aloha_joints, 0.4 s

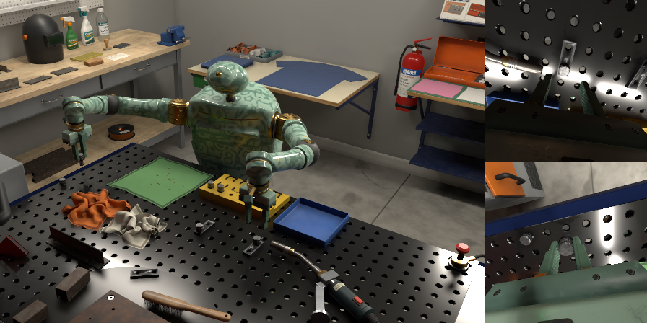R joints 116 85 -81 95 -141 138 -118, 453 -535 87, 0 -1 -100, -96 26 0, 25. L joints 115 30 -81 55 136 -131 57, 673 280 97, 0 -1 -100, -27 -96 1, 50. Torso joints 168. Base. Camera 1964 664 1026, -84 -28 -47, -32 95 1
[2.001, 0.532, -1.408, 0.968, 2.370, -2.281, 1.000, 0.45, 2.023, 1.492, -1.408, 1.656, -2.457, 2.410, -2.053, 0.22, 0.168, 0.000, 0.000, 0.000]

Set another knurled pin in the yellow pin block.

[2.001, 0.532, -1.408, 0.969, 2.370, -2.281, 1.001, 0.45, 2.053, 1.420, -1.346, 1.810, -2.491, 2.571, -1.930, 0.11, 0.168, 0.000, 0.000, 0.000]
